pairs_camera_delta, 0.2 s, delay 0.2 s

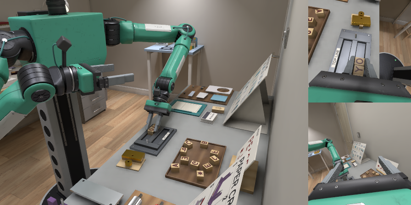R -98 -83 649, 83 -19 53, 56 33 -76, 110. L -10 114 1028, -28 93 -23, -89 -16 43, 30. Base. Camera 562, -3 -91 -41

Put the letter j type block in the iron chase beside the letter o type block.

R: position x=+0 y=+0 z=+0 rotation rx=+0.0 ry=+0.0 rz=+0.0 | L: position x=+1 y=-3 z=-1 rotation rx=+0.1 ry=+0.0 rz=+0.0 grip=+8 | base forward=+0 left=+0 turn_left=+0.0
